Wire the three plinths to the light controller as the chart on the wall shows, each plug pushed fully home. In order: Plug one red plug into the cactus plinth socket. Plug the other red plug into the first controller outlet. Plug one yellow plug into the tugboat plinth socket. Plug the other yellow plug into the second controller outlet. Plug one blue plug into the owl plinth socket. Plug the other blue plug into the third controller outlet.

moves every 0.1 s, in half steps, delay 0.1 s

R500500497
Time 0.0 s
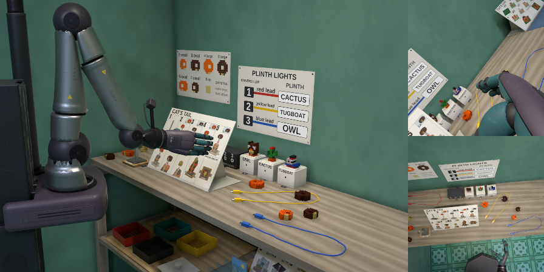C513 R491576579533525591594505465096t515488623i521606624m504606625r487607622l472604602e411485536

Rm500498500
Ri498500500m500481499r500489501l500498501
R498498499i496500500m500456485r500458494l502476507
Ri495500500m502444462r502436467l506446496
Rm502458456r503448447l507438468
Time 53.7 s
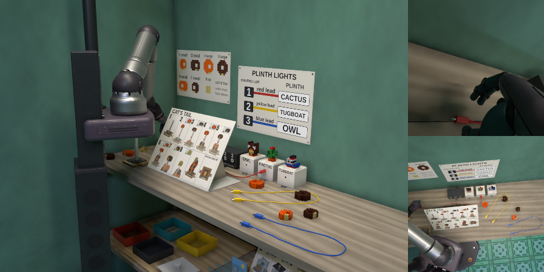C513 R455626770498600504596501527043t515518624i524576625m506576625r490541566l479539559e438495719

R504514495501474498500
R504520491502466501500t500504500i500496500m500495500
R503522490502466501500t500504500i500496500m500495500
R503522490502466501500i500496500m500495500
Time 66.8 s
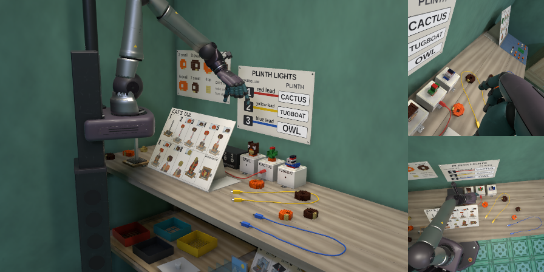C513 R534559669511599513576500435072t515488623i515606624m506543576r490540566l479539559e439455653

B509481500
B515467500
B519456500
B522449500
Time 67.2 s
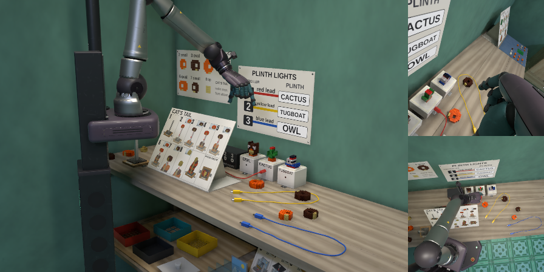C513 R540559661511599513576500435072t515487623i515606624m506543574r490540566l479539559e445455647

B523446501
B523447501
B521453500
B517462500
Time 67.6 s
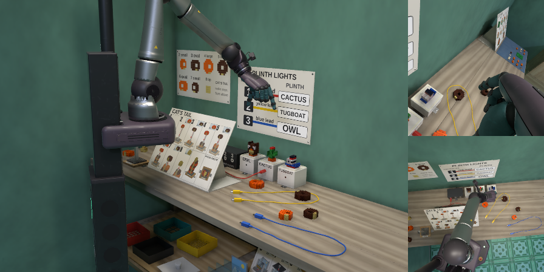C513 R557559642511598513576500435072t515488623i515606624m506543574r490540566l479539559e461455628

B511474500
B505487500
hold
hold
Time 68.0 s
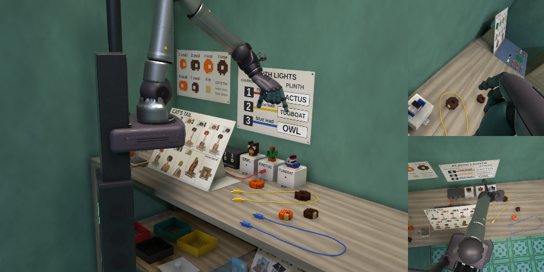C513 R564559634511598514576501435072t515488623i515606624m506543574r490540566l479539559e469455618

hold
hold
hold
hold
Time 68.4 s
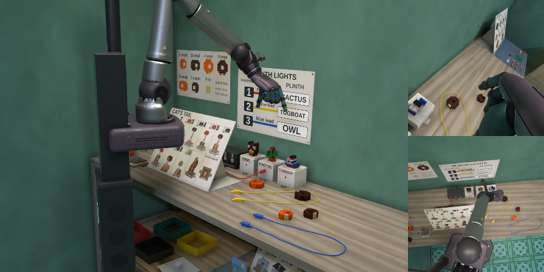C513 R564559635511599513576500435072t515488623i515606624m506543574r490540566l479539559e469455618

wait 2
R500500497500498500500
R507502497498494499500
R516508495495486496500
R529514494492476497500
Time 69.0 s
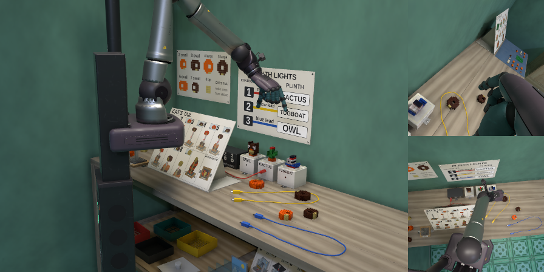C513 R564559635511599513577500436072t515488623i515606624m506543574r490540566l479539559e470455618

R537522493489466495500
R545530493486456495500e541508508
R544540494485446497500e551512505
R540552497486436499500e559516501
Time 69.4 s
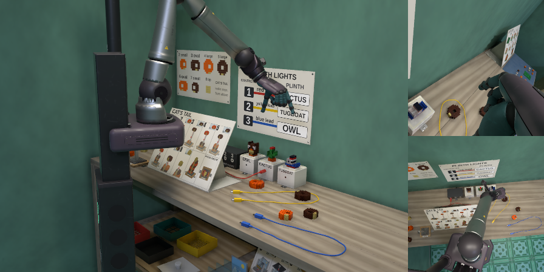C513 R571563633511599509588494452072t515488623i515606624m506543574r490540566l479539559e475456620

R530564497485426504500e564520500
R514576498485418507500e571524494
R502580501491414509500e574526490
R493578507497414510500e578532485
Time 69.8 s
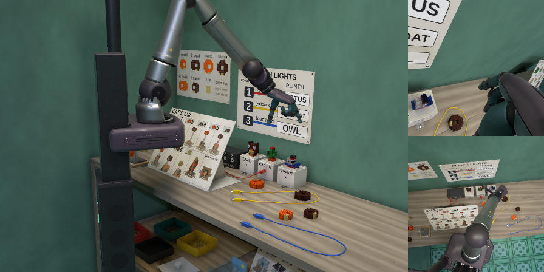C513 R577574633506600503600494495072t515488623i515606624m506543574r490540566l479539559e487460620

R479574509505414514500e578536477
R464572506512416518500e577540472
R444570496515418523500e576542464
R425566485517422527500e571544460
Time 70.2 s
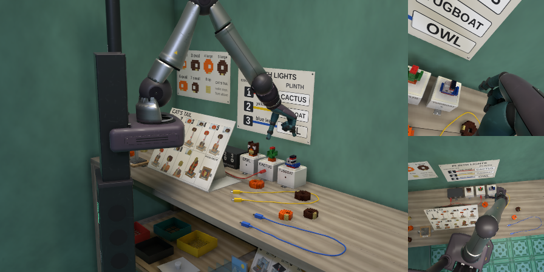C513 R574589635497600504589501546072t515488623i515606624m506543574r490540566l479539559e500466616

R412558475519426528500e564546455
R403546467522432531500e557546455
R402536461522440531500e550544455
R406526459522450531500e543540457
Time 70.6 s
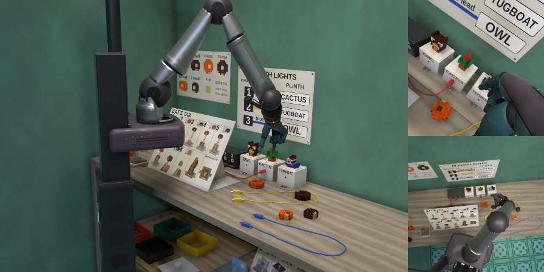C513 R559599631477597509557506582072t515488623i515606624m506543574r490540566l479539559e512474609

R416516459520458527500e537536463
R428508463517466525500e528530468
R445504470513474519500e520524475
R461502479509482514500
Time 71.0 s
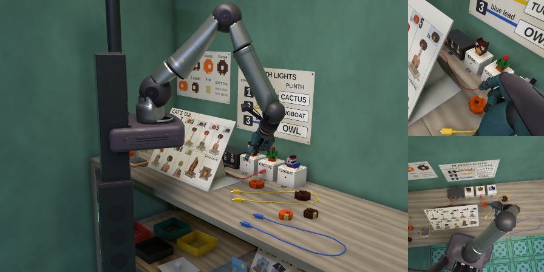C513 R543603625458590512532503595072t515488623i515606624m506543574r490540566l479539559e518480602

R478500489
R491498496502496504500
hold
hold
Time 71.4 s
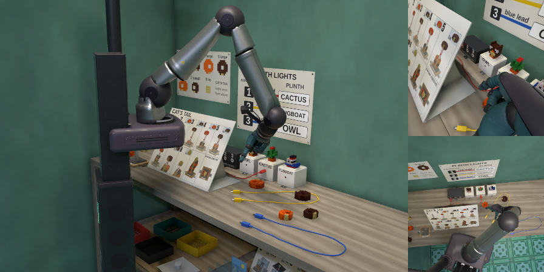C513 R538603622452587512524500597072t515488623i515606624m506543574r490540566l479539559e520482599

hold
hold
R497500500
R494500501
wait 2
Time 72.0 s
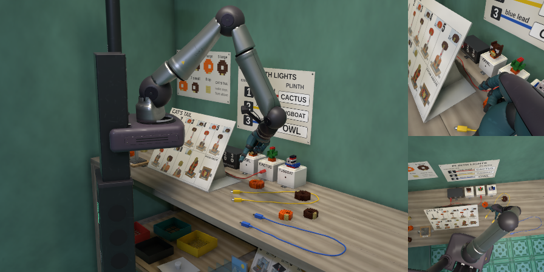C513 R538603622451586512524500597072t515488623i515606624m506543574r490540566l479539559e520482600

hold
R502514504500496503500t500505502i500490502
R509532509501490506500t500512502i500483502
R515552513502482511500i500484501
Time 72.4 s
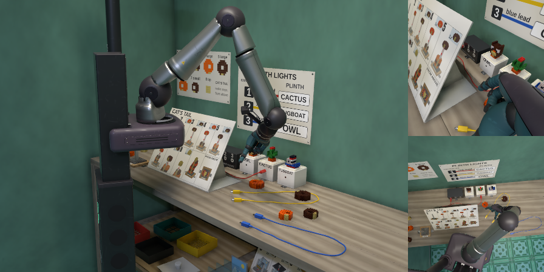C513 R538604622450586511522500597067t515490624i515600625m506543574r490540566l479539559e521483600

R521564515502476514500t500512500i500488500
R523576516504474515500i500489500
R520580517504476515500i500488500e560600516
R515574513501480513500t500503498i500495500e548590512
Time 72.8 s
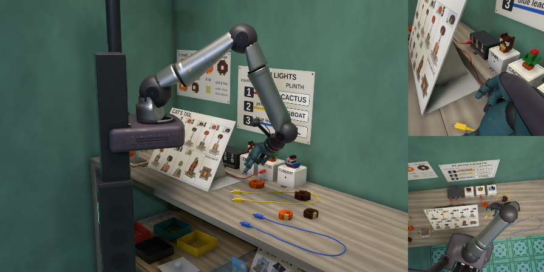C513 R541616625442581505508500600044t515504625i515583626m506543574r490540566l479539559e531496602

R510560510500486507500t500510500i500495500
R504544505499492504500t500512500
R500530503t500501500i500498500
R500516500500500500500t501509499i501488498m500500499r500500499l500500499
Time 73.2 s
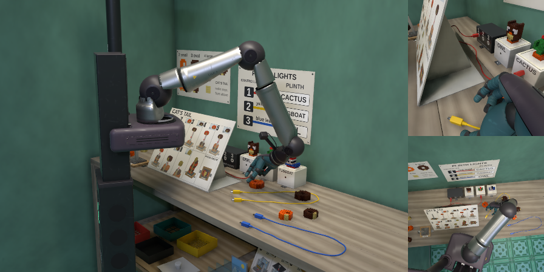C513 R543627627437578500500500600031t515513624i515576626m506543574r490540566l479539559e538510604

R498508499t500503500i500499500m500501500r500499500l500499500
Rr500500501
Rt500501501i499506501m500500501r500500501l500500501
Rt500501500
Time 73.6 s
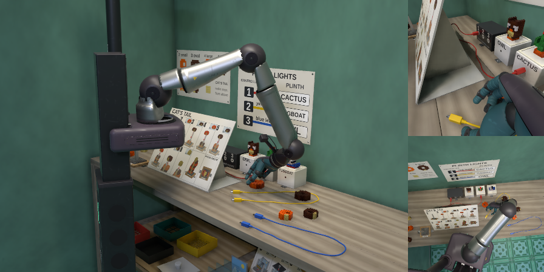C513 R543628627437578500500500600027t515517624i515574625m506544574r490540566l479539559e539512604

R496500499t500505500i500495500
R483518500500502500500t500506500
R468538499500504500500i500494500
R458550499t500505500i500494500
R458550499t500505500i500494500
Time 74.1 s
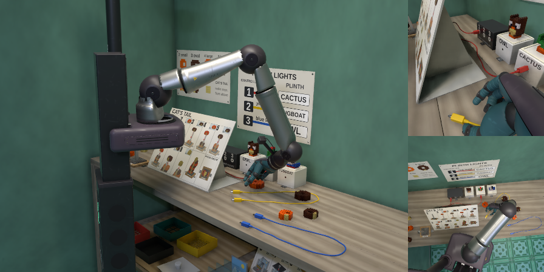C513 R541631627437578501501500600020t515522625i515570626m506543574r490540567l478539560e540514604

R466538500t500505500i500494500
R476528500t500505500i500494500
R487514501t500505500i500494500
Rt500505500i501494500
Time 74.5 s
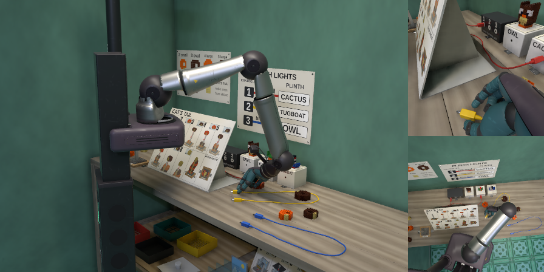C513 R535639627437578501502500600011t515528625i515564626m506543574r490540567l478539560e541518603

Rt500505500i501493500
Rt500505500i501494500
Ri500495500
Rt500510497i501490496m500500499r500500498l500500499
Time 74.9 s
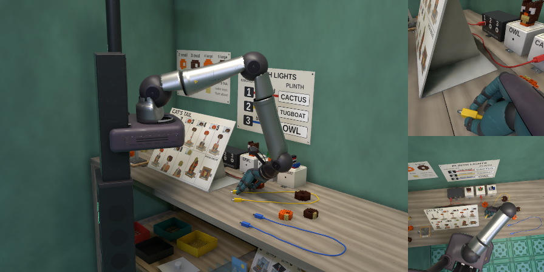C513 R534640627437578501502500600003t516532625i516558626m506543574r490540567l478539560e541519603

Rt501519492i503481491m500500497r500500497l501500497
Rt502523491i504478489
Rt501515495i503486494m500500497r500500497l501501497
R498496499t501511497i502489496m500500497r500500497l501500497
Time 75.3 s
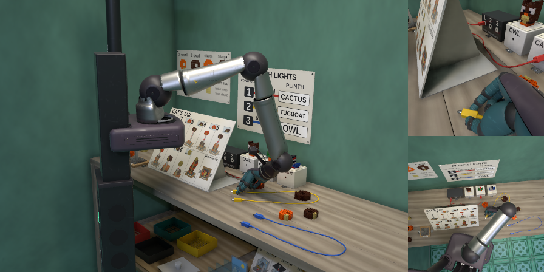C513 R534640627437578501502500600001t515534624i516556625m506543572r490540564l479539558e541519604

R498484499m500500497r500500497e496488492
R500470500m500500497r500500497l500500498
R508448499500502500500m500500497r500500497l500500498
R521430495498506499500
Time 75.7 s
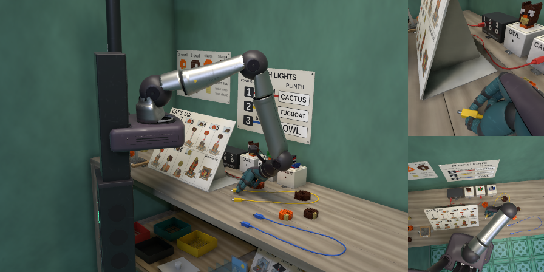C513 R534638627437578501502500600002t515533624i516556626m506544569r490540561l479539555e541517603

R543416492498514499500t502512496m500500497r500501497l500501498
R561406487497520500500e474440491
R578404485497522500500m500500497e474446488
R583404484496524502500e475452490
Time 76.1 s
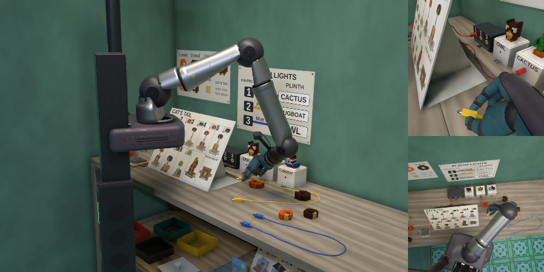C513 R541624626438578505509501600002t515533624i516556626m506544566r490540557l479540552e537506603

R585408485496524502500t502513496i502487495m500501498r499501499l500501499
R585408485497526500500
R585410485497526500500r500502499
R586408483496528502500t502512497i502489496
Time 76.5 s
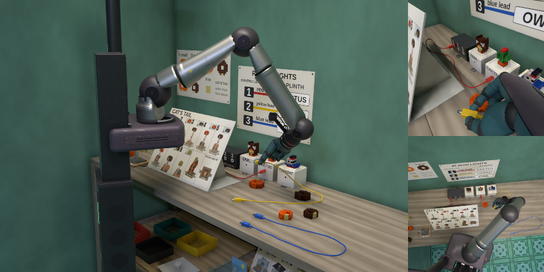C513 R557607623439578512524503597002t515533624i516556626m506545563r490541556l478542551e532498601

R585408482496528502500
R582408483496528502500e487482491
R577404482497530500500t502514495i502486494e487480488
R572398483496532502500t501512496i501489496e483476490
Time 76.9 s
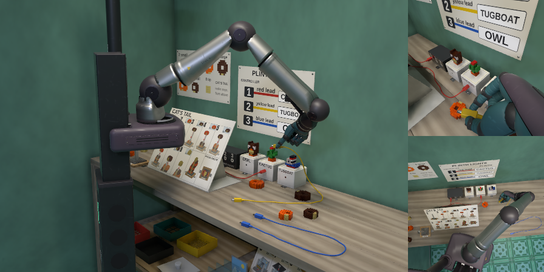C513 R572590620441578521541506591002t516533624i517556626m506545563r490543556l478542551e530494601

R561392480496536502500r499501500
R547388480496538502500
R524386480496540505500t502511497i502488496
R502388480496542505500
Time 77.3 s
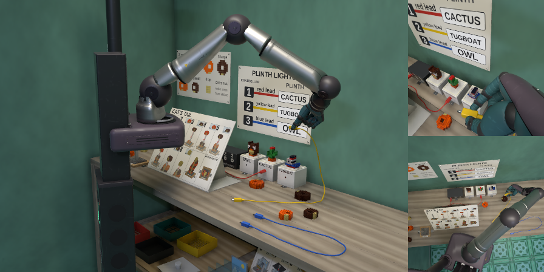C513 R585572617445578531559509580002t515534624i516557626m506545563r490543556l478542551e525488599

R473394483496542505500
R446402483496544505500
R422414485496542505500
R407428485496542505500e373416519
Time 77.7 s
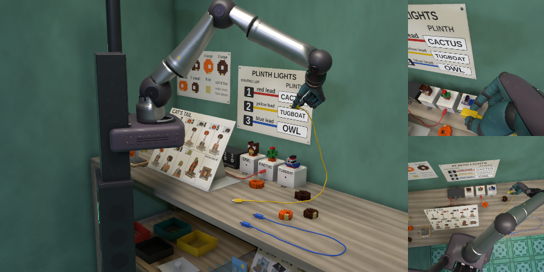C513 R582552614453577543578513562002t516533624i516556626m506545563r490543556l478542551e512474602

R401450487496542505500t501513496i502487495
R398470490498544506500t502516495i503485494
R400496494498542506500t502518494i503482493
R402518498498542506500t503521492i504480491
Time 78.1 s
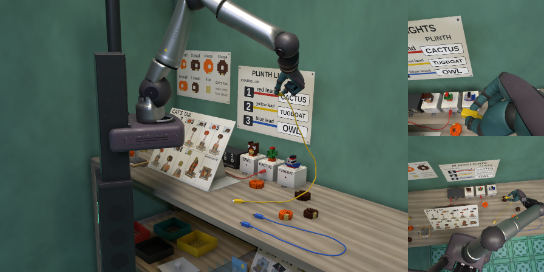C513 R566542612464577553591516538002t516533624i516556626m506545563r490543556l478542551e489460606

R406546501497542508500t502518494i503483493
R409566506497542508500t502515495i503485494
R421584510498542506500t501513496i502487495r500500499
R437594511500542507500t502515495i503485494
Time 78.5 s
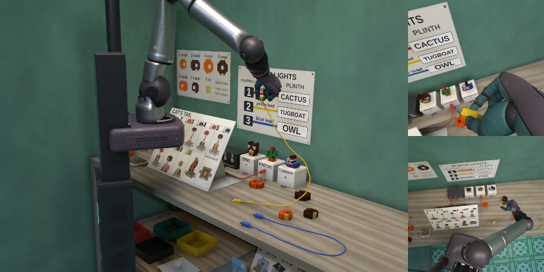C513 R549549613477576561597520512002t516534624i516556626m506545563r490543556l478542551e471455609

R458602514500542507500t502518494i503482493
R477606515500542507500t502520492i503480491
R494610518499544504500t503523491i502477489
R509610519501544506500t504525490i500475487
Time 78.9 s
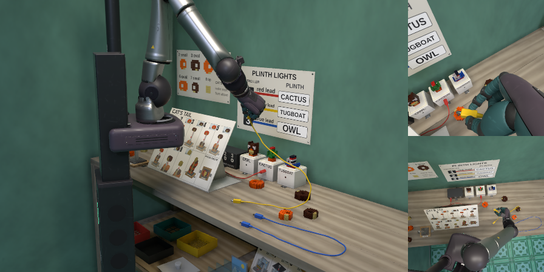C513 R541566616490575566596524486001t515534624i521556626m506545563r490543556l478542551e470455609

R522612521500544507500t507523491
R534614522500542507500t510523491
R544614524500542507500i503476488
R550612526501542506500
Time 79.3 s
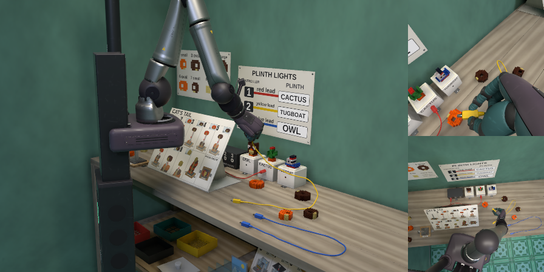C513 R545587620505574567588528462000t512535624i518555625m506545563r490543556l478542551e489460609

R553610526500540503500
R557608527500540503500i504477489
R559606528502538501500
R561606532502536501500e583606590
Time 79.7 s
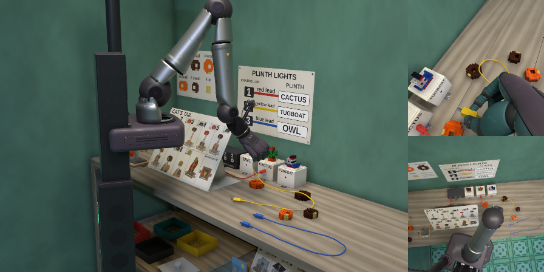C513 R555607624518574564574532441001t518534624i516555625m506545563r490543556l478542551e514475618

R562602537502530501500e567604585
R566594543502524501500e550596578
R562570547
R556544545501508498500
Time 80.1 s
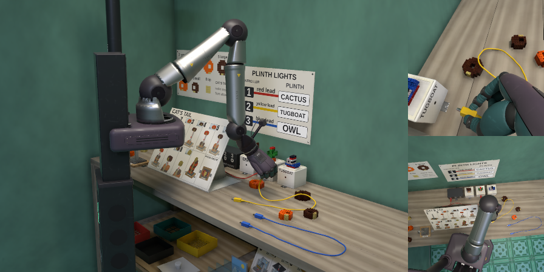C513 R566626631529574560561534429001t519534624i518556625m506545563r490543556l478542551e527494632

R545520537t501525490i503476489
R532506528
R518498516t501518494i502483493
Rt500511496i502489496m500501499
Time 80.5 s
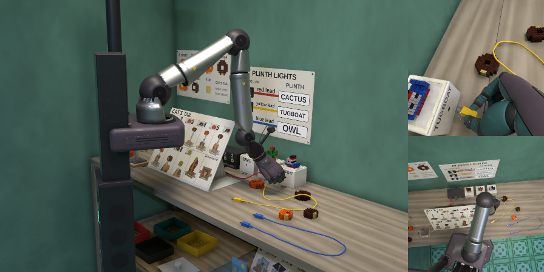C513 R575632638532574560559534427001t518534624i516556625m506545563r490543556l478542551e529500638

hold
hold
hold
hold
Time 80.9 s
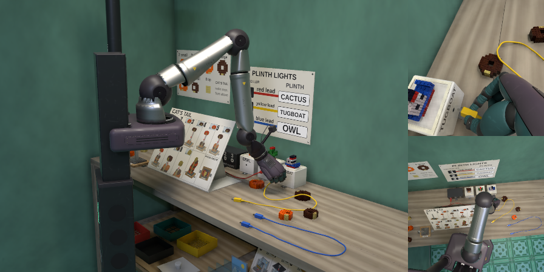C513 R576632639532574560559534427003t518533624i516556626m506546562r490543556l478542551e529500639

hold
R500500497
R499500494
hold
Rt499512497
R498498499
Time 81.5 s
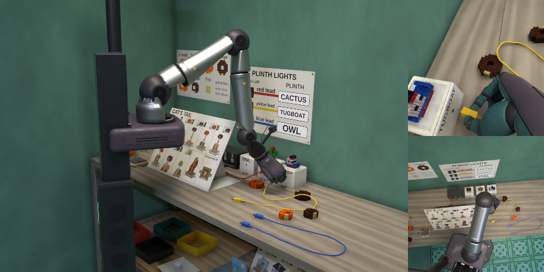C513 R576632638532574560559534427003t518533624i516556626m506546562r490543556l478542551e529500639

hold
hold
R502498501498488503500t501511497i502490496m500499501
R505500504495478504500t500510497
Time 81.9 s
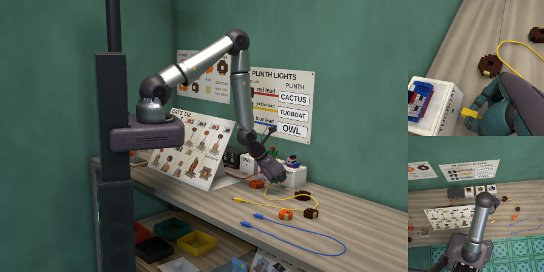C513 R576632638532574560559534427003t516533624i516556626m506546562r490543556l478542551e529500639

R508498506496480502500t500509497i501491497
R508500506
R507498507
R506498505t501508498
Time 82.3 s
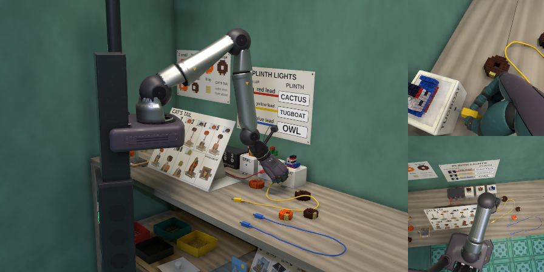C513 R577632639524576561566534432002t516533624i516557626m506545563r490543556l478542551e530499636

R505498504
R505498504i501491497r500500501
hold
Rt501510497i502490496
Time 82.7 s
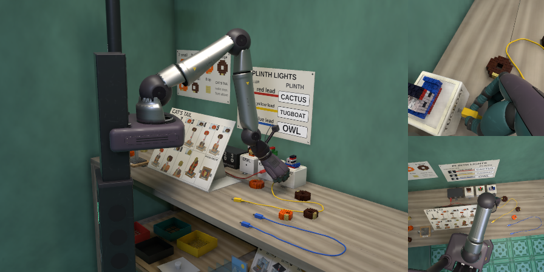C513 R578632640524576561566534432003t516533624i516557626m506545563r490543556l478542551e530499636

Rt501511497i502488496
Rt501513496i502487495r500500499
Rt501515495i502485494
Rt502520493i504480491
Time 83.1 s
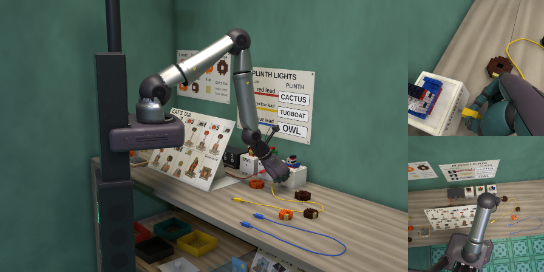C513 R578632640524576561565534432002t516533624i516556626m506545563r490543556l478542551e530499636

R501498506501500498500t504532486i507468483m500500501r500500501l500500501
R500498507t505539480i508463477
R501498508501502498500i508462476
R501498508501504498500i509462476m500500499r500500499l500500499
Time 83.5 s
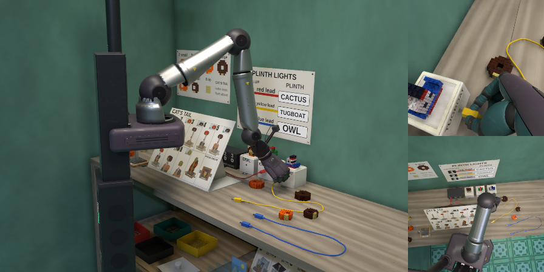C513 R578632640524575561565534432001t516535624i516556625m506545564r490543557l478542552e530500636

R501498508
R501498508500504500500
R502496511499506502500
R503494517499510502500
